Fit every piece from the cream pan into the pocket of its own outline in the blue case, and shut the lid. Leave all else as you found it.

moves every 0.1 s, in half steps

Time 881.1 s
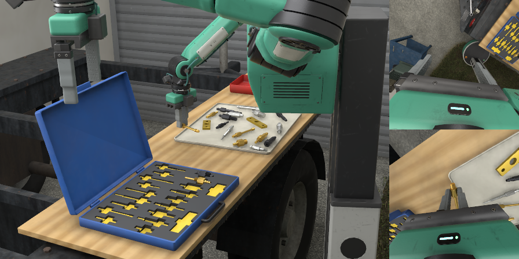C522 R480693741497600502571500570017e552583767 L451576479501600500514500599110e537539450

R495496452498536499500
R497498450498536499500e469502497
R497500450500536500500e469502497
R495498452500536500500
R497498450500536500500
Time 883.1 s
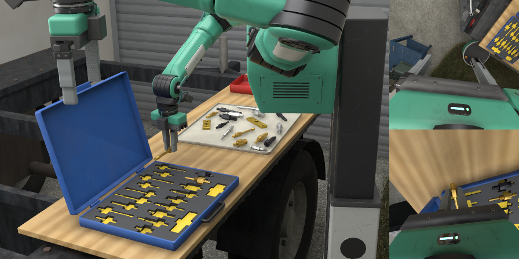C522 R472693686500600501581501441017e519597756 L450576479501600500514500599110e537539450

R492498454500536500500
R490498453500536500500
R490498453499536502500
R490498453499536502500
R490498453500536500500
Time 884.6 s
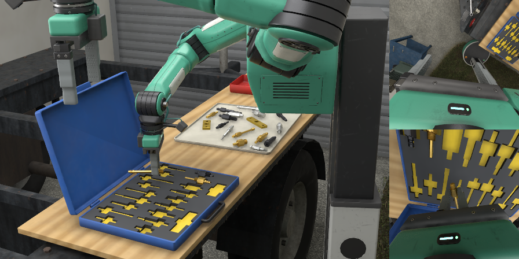C522 R462693647500600500492500400017e496618731 L451576479501600500514500599110e537539450

R489498455499536502500
R490500456499534502500
R493504462500530500500
R495508468500526500500
R495510475501522503500e487514472
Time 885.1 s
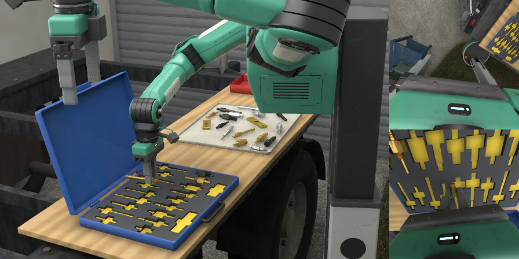C522 R459694635500600500460500409017e492625721 L450576479501600500514500599110e537539450

R498512482501516503500
R499516487500508500500
R500518493
R501510498
hold
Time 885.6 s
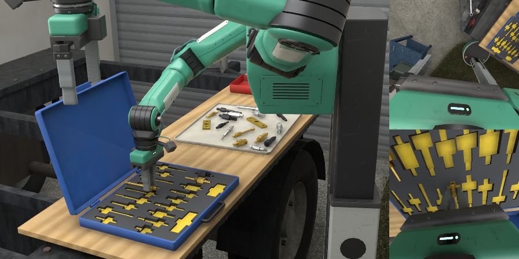C522 R458698632500600500455500411017e491627717 L450576479501600500514500599110e537539450

hold
hold
R502498504
hold
R502498504
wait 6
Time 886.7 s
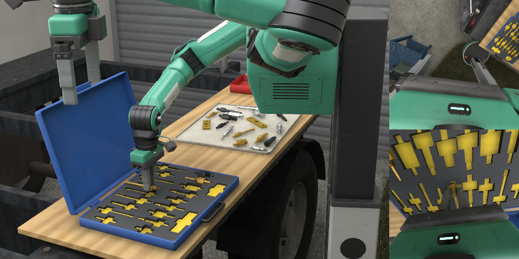C522 R458698632500600500455500411017e491627718 L450576479501600500514500599110e537539450

R501506503
R498514503
R499512502
R502506501499500502500
R503504502
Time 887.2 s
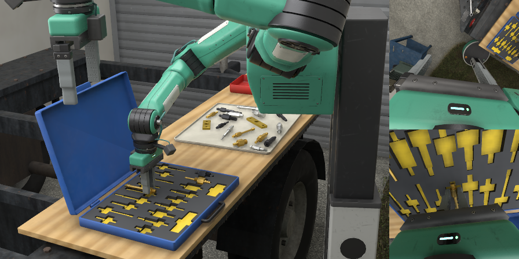C522 R458701633499600500455500411017e492628717 L450576479501600500514500599110e537539450

R503504502
R503504502
R502504501
hold
hold
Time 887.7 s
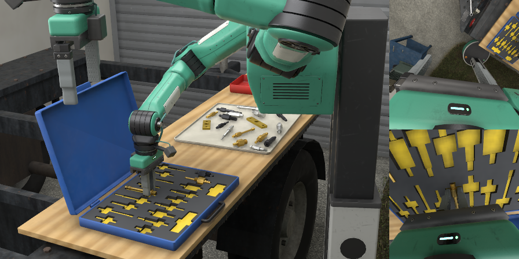C522 R458702633499600500455500411017e492629717 L450576479501600500514500599110e537539450

hold
R503498502500500500510
R503498502500500500505
hold
hold
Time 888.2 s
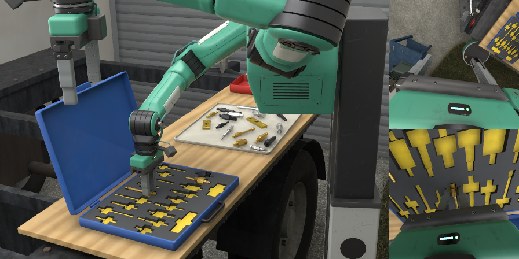C522 R458702633499600500455500411022e492629717 L450576479501600500514500599110e537539450

hold
hold
R503486502
R504470505
R512458515500494500500
R524452530500488500513
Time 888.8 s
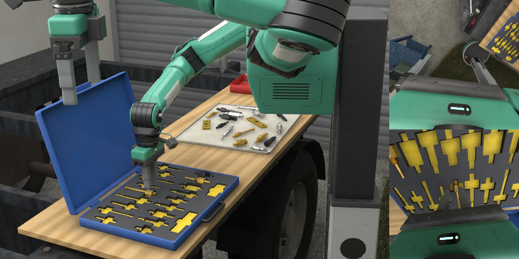C522 R459695635499600500458500409022e492626720 L450576479501600500514500599110e537539450

R540464549498484499500
R554482568498480499500
R563494579500478500500e552468571
R567498584500478500500e558464573
R564498582500478500500
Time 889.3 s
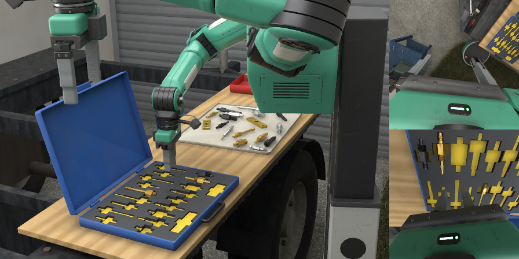C522 R475692655499600499476499403035e504618738 L451576479501600500514500599110e537539450

R564500582501478498500
R566500583501478498500
R567500584500478500500
R567500584500478500500
R567500584500478500500e584446550
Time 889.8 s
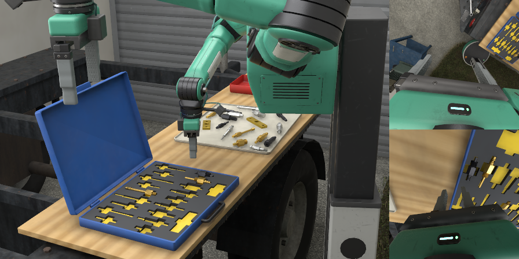C522 R490692675499600500495500400035e526607756 L450576479501600500514500599110e537539450

R566498583500478500500
R564498584500478500500
R564500582500478500500
R565500580500478500500
R567500584501478498500
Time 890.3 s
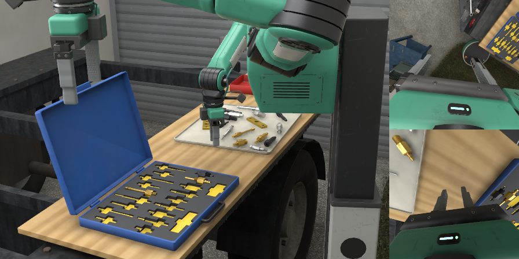C522 R510692700500600500519500402035e553591766 L451576479501600500514500599110e537539450

R566498583500478500500
R563500579500480500500
R560500577500480500500
R554500568500482500500
R549502560500484500500
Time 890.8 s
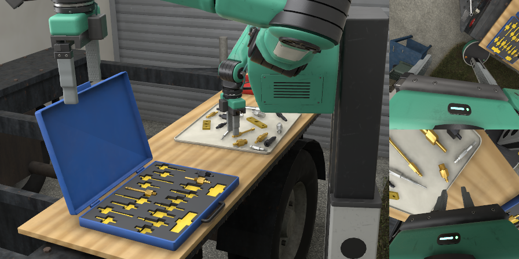C522 R526692721500600500537500407035e575575766 L451576479501600500514500599110e537539450

R538506548500486500500
R532512539500488500500
R519514522500492500500
R511516512
R505510503500498500500
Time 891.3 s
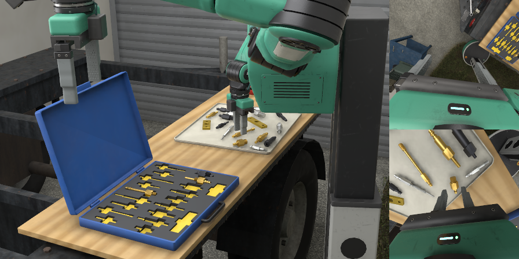C522 R532696729500600500544500410035e580570765 L451576479501600500514500599110e537539450

R502502501
hold
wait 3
R501500498
hold
R501500498
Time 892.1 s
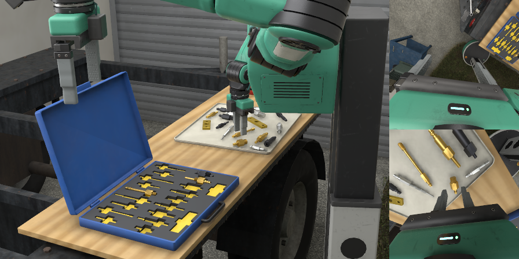C522 R531696729500600500545500411035e580571765 L451576479501600500514500599110e537539450

hold
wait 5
R503516499
R503534499
R503538499
R503536499
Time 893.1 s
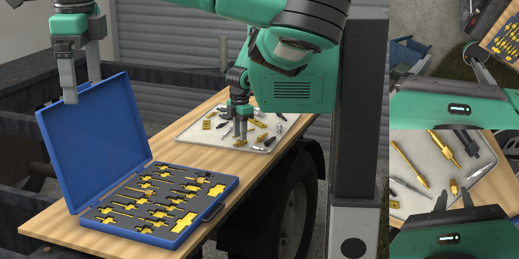C522 R532702729500600500545500411035e576574766 L451576479501600500514500599110e537539450

R504528498
R503518499
hold
R502500501
R502498501502500501465
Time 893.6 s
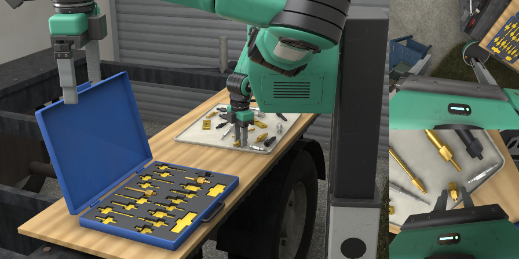C522 R532706728500600499545500411035e573577767 L451576479501600500514500599110e537539450

hold
hold
hold
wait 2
R503484499
R501466498
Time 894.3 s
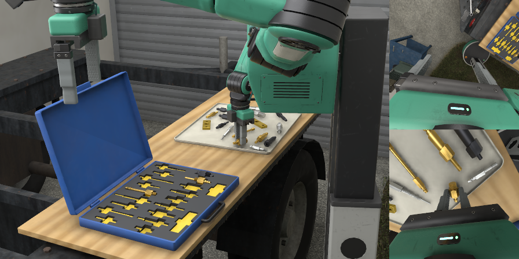C522 R532704729499600500545501410024e574577766 L450576479501600500514500599110e537539450

R497448491499504502500
R490440479499508502500e531478496
R477452452500514500500
R463470424500516500500
R455486407499516497500
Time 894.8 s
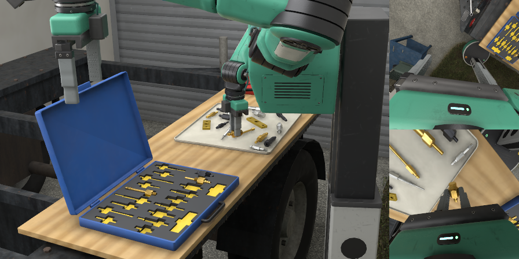C522 R527693718499600500536500407024e575575766 L451575479501600500514500599110e537539450

R452496405500518500500
R451500402500518500500
R451500402500516500500e396572492
R454498401500516500500e392572483
R453498403500518500500e394574472
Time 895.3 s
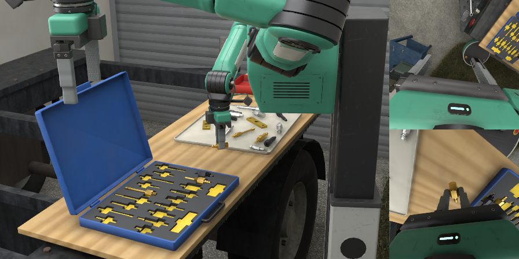C522 R513693691500600500520500402024e549595765 L450576479501600500514500599110e537539450

R453498400500518500500e392574461
R453498403499518502500e396568452
R453498403499518502500e400564445
R453500403500518500500
R453498403500518500500
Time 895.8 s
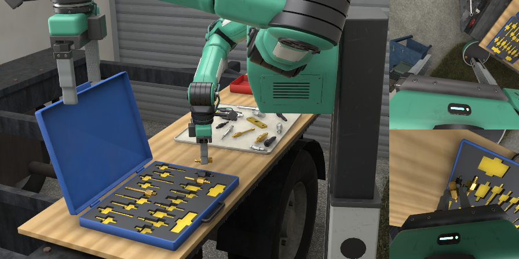C522 R498693661500600500501500400024e520614750 L450576479501600500514500599110e537539450

R452498405499518502500
R453498403499518502500e420546417
R453498403500516500500e422540411
R452498405500516500500e432538411
R452500405500518500500e440536409
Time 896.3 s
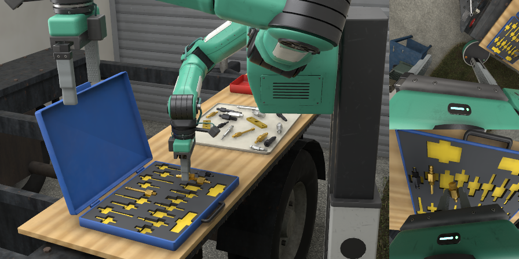C522 R484693633500600501484501401024e499627727 L450576479501600500514500599110e537539450

R453498403499518502500e446530406
R455498404499518502500
R454498406499518502500
R452498405499518502500
R452496405499516502500
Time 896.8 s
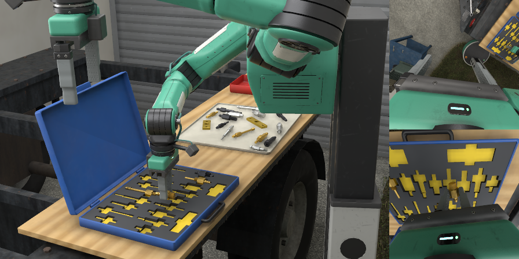C522 R472693609500600500469500405024e487635700 L451576479501600500514500599110e537539450

R454498406499516502500
R457498415499516502500
R465500430499514502500
R472508444499510502500
R479514458499508502500
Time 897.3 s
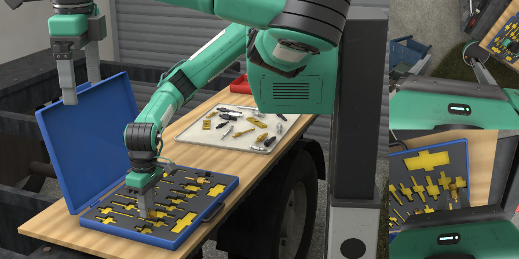C522 R460694586500600500456500410024e482636677 L450576479501600500514500599110e537539450

R487518475
R497518491
R501512498
hold
hold
hold
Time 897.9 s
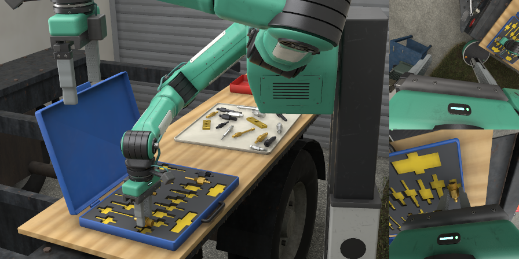C522 R458698583499600500454500411024e482637673 L451576479501600500514500599110e537539450

hold
hold
R503496502
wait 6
R501506503499500497500
R501514503498500496500
R502512501
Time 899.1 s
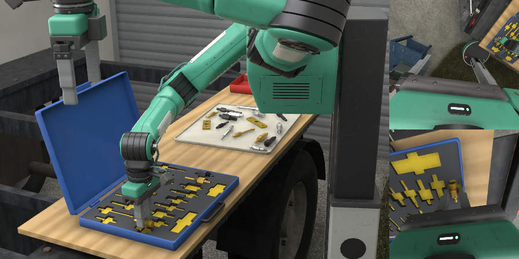C522 R458699583501600499454500411024e483638673 L450576479501600500514500599110e537539450

R502506501
R502504501
R502504501
R503504502
R503504502
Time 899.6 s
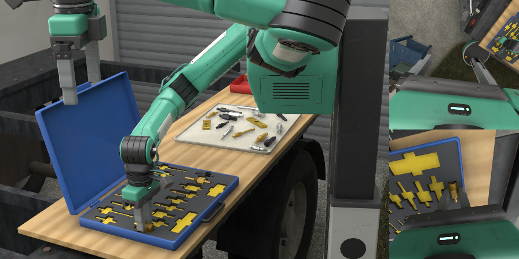C522 R458701583501600499454500411024e483639673 L451576479501600500514500599110e537539450

R501502503
hold
hold
hold
R503498502500500500510
R503498502500500500504
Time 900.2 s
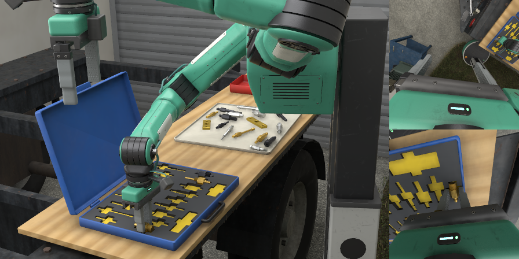C522 R458702583501600499454500411026e483639673 L450576479501600500514500599110e537539450

hold
hold
hold
hold
R503484502
R505466508500502500506
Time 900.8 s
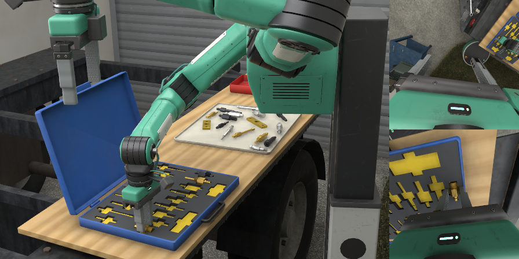C522 R458701583501600499454500411028e483639673 L450576479501600500514500599110e537539450

R511456519500510500500
R521454537500516500500
R534468562500520500500
R547482583500524500500
R554494594500526500500e534510591
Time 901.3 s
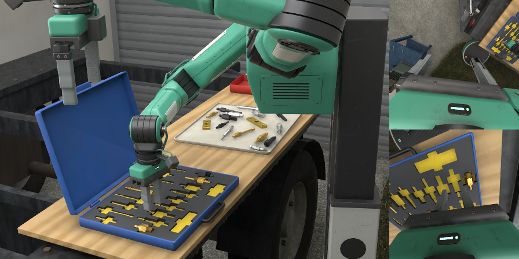C522 R465692596501600499441500419034e486639687 L450576479501600500514500599110e537539450

R552498596499528497500
R554500597499528497500
R554500594501528498500
R554500594501528498500
R552500596500526500500
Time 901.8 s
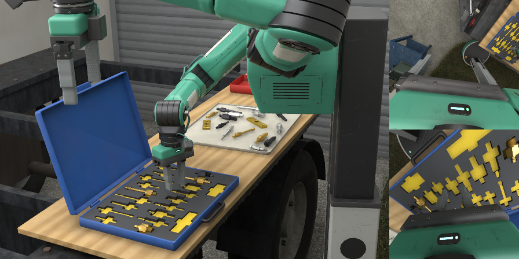C522 R479691622501600498421500438034e500641713 L451576479501600500514500599110e537539450

R553500599500526500500
R552500596501528498500e568476587
R552500596501528498500
R554498594500526500500
R554498594498528499500
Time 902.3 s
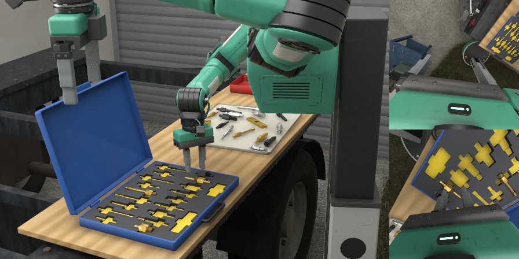C522 R492692646501600498409500458034e522634738 L451576479501600500514500599110e537539450

R554500597498528499500
R552500596500526500500e586434573
R554500597501528498500e585422567
R552498596501528498500
R555498592500526500500
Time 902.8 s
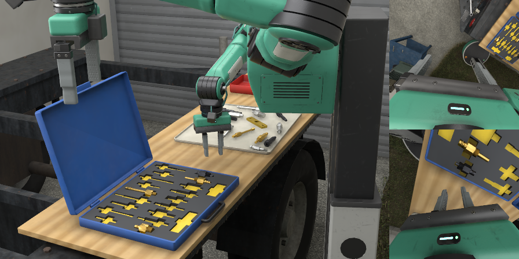C522 R508691675501600497401500486034e547615758 L451576479501600500514500599110e537539450

R560500591500528500500
R564500589500528500500
R567498584500526500500
R571498582500528500500
R577500576498528499500
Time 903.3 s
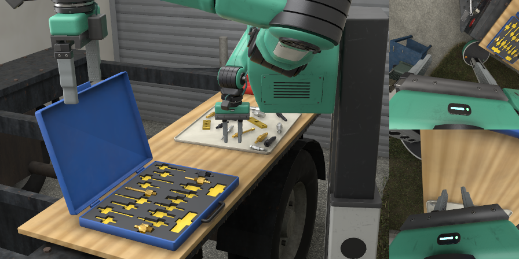C522 R525691699499600496401500513034e568586766 L451576479501600500514500599110e537539450

R581500574498528499500
R581498569500526500500
R581498567500526500500
R575500558500524500500e528432490
R566502552500522500500e529450488
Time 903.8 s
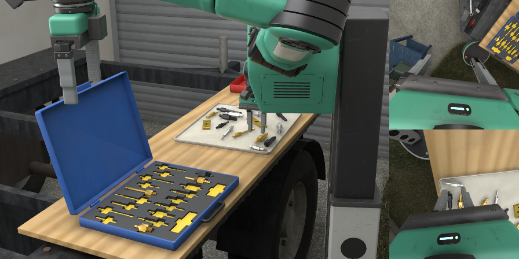C522 R547691718499600496407500537034e578561765 L451576479501600500514500599110e537539450

R554506542500518500500e528470490
R540512533500512500500e529488492
R525518521500508500500e527506496
R515518510500506500500e516516498
R508510503e503512499
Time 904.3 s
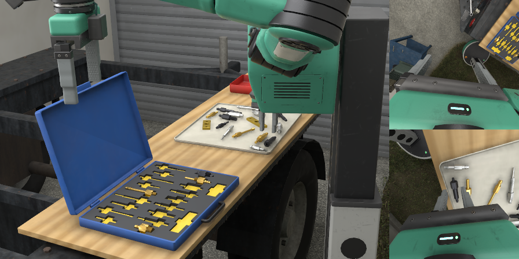C522 R556695726498600495412500548034e585559763 L451576479501600500514500599110e537539450

Re498506499
hold
hold
R503500499
hold
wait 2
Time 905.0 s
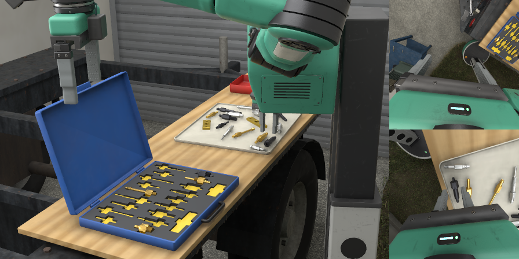C522 R556696726498600496412500548034e585559763 L451576479501600500514500599110e537539450

R497516501500496500500
R496534500500490500500e496538507
R496540500500490500500e491546506
R499536502500494500500e487538506
R503528499e487526506
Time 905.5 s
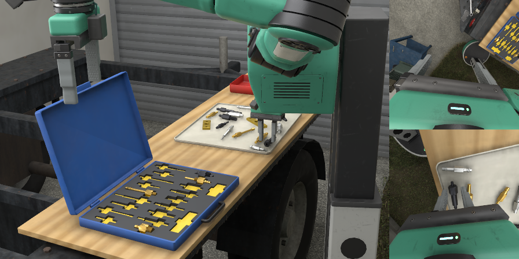C522 R555704726498600495410501543034e582567765 L451576479501600500514500599110e537539450

R501518498e491518503
R499508502
R498502503
R496498502
R496500502
